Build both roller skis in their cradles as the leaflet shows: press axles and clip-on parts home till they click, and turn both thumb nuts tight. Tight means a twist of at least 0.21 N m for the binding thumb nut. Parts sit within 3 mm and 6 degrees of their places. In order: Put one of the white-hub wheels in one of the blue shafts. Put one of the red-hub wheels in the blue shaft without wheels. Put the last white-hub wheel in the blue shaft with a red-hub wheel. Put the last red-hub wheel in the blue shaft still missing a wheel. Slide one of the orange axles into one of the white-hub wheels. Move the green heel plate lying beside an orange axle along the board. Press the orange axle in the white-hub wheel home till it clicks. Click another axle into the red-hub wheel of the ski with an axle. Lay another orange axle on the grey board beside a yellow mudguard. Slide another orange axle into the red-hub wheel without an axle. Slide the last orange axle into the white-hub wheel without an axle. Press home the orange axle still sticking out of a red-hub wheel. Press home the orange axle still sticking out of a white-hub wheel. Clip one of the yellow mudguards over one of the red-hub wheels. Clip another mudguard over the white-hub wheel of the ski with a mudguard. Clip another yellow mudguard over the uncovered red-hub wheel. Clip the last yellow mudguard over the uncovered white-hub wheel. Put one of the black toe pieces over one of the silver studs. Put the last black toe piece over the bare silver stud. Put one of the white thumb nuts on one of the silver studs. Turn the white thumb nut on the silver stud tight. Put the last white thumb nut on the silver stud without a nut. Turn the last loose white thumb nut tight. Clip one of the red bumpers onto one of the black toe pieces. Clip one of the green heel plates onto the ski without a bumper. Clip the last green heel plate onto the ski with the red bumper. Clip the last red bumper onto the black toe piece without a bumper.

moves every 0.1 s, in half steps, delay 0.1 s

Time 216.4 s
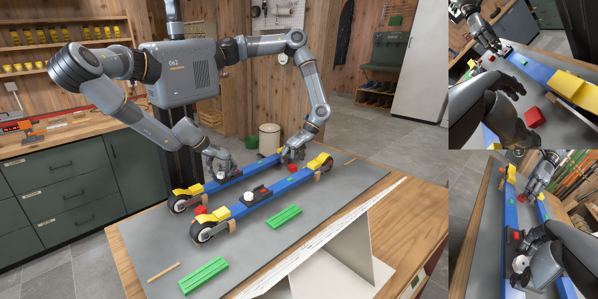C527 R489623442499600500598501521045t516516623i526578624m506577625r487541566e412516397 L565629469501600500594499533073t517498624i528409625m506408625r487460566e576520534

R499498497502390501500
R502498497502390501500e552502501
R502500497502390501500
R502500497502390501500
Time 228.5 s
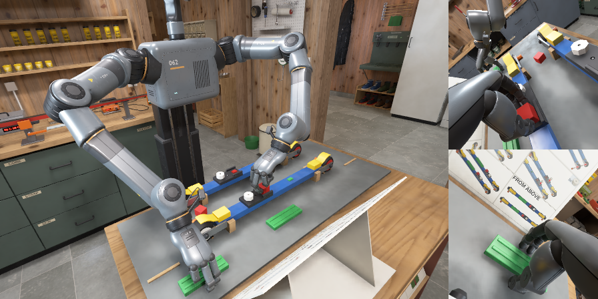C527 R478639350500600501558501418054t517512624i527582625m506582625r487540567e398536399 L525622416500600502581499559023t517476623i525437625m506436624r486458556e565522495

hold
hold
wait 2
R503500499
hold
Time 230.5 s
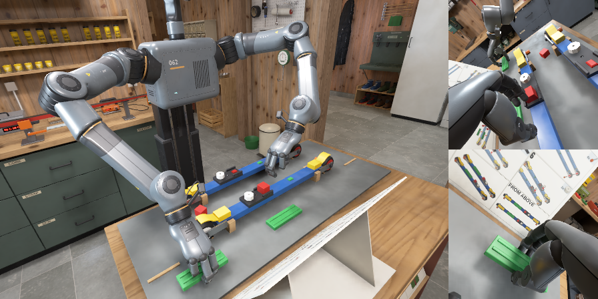C527 R479632350499600500558500418033t516520623i526570625m506571624r487540563e397530399 L542611427500600501571499570045t517485623i526423624m506423624r487460564e572512512

R511430529r500500497 L601492574502474501500
R522448556t505538487i498479494m500481493 L600496571500474500500
R537466587t505537487i498480494r500501497e497482501 L602500572500474500500
R547480609t505536488m500482493e514492496 L602504572500476500500
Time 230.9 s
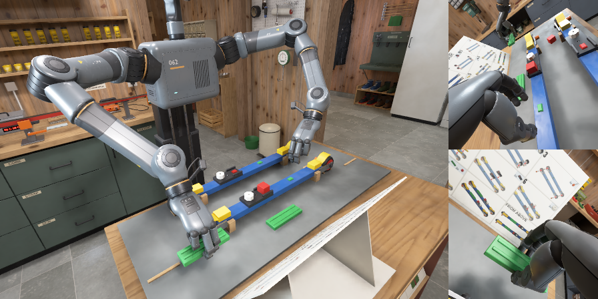C527 R481618357499600500558500418033t516520624i526570625m506570625r487540560e393522400 L564609443500600501557499582045t517484623i526423624m506422624r487460567e575510532

R551488619t505534489i498481495m500483494e524502493 L597508572500476500500
R551490622t505533490i499482495r500501499e533508491 L590508564501478498500
R550494621t504532490e541516488 L566506546501484498500
R551496619i499483495m500484494r500501499e555524487 L541504529501490498500
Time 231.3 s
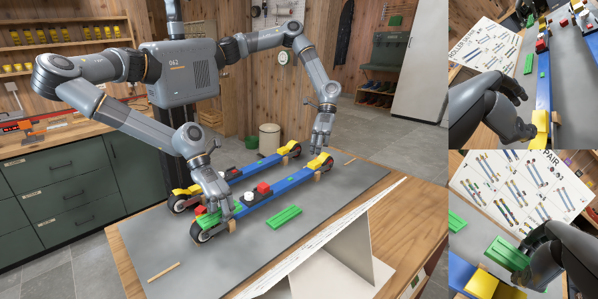C527 R492614381499600500557500418034t516520624i526570625m506570625r487541557e398521398 L585610458499600501541500591045t517484623i526423624m506422624r487460567e574511545

R551498619t504531491r500501499e569524490 L520502513
R550498621e576528494
R550500621e585532499 Le501506503
R551502619e595536507
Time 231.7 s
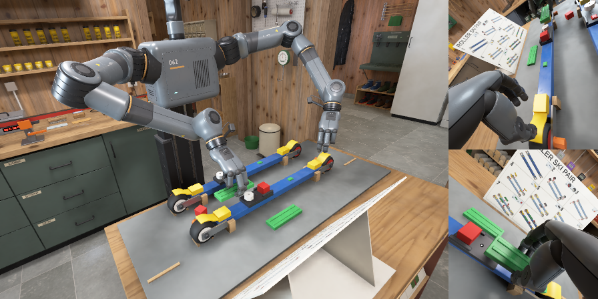C527 R503613407499600500557500418034t517520624i526570625m506570625r486543556e411527396 L591611462500600501537499593045t517484623i526423624m506422624r487460567e574511547

R552502620e600536514
R550504621e603540525
R550506621t504533490i499482495e604540535
R550508621e603542545
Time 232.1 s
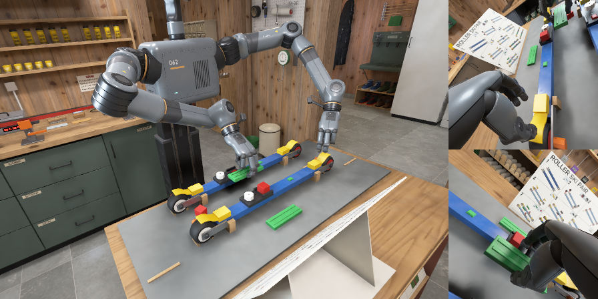C527 R514613432499600500558500418034t517520624i526570625m506570625r486543556e432535399 L591611462500600501537499593045t517484623i526423624m506422624r487460567e574512547

R551510619e601542558
R549512618e594540566
R541510603e578534566
R532512582e558528557
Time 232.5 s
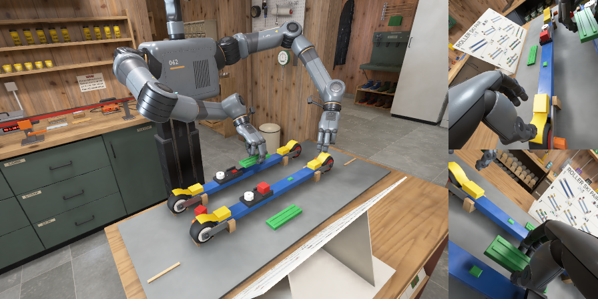C527 R525616458499600500557501418034t517520624i526570625m506570625r486543556e454544411 L591611462500600501537499593045t517484623i526423624m506422624r487460567e574512547

R519522549e533522539
R509530521e513518521
R503528504e505512512
R498522499
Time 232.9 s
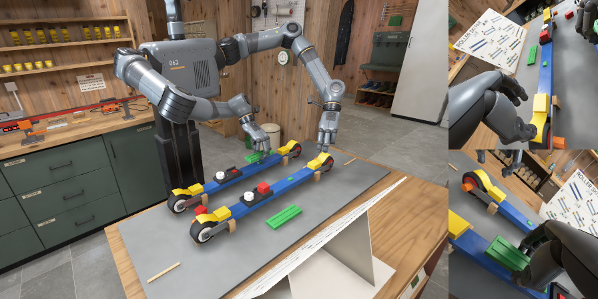C527 R530620470499600500558501418034t517520624i526570625m506570625r486543556e463549420 L591611462500600501537499593045t517484623i526423624m506422624r487460567e574512548

R498512499
hold
hold
hold
